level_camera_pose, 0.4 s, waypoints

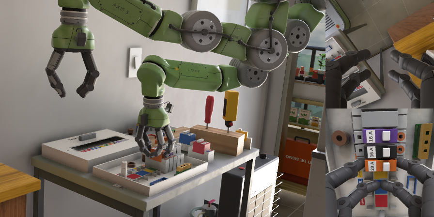R 5 409 1273, 8 99 11, 81 0 -59, 43, tips 19 -28 146, 18 31 146, -18 7 141, -18 -8 140. L -195 185 996, 0 100 0, -93 1 -37, 29, tips 18 23 146, 18 -22 146, -18 -22 146, -18 22 146. Base. Camera 1313, 2 21 98, 100 -8 0
R501602568508599511581500441043t500500500i500500500m500500500r500500500 L451546499500600500407501463029t500500500i500500500m500500500r500500500 B500500500

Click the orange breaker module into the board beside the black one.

R502602568508599511581500441065t499490500i500510500m500527506r500473506 L452546499500600500407500463029r500501500
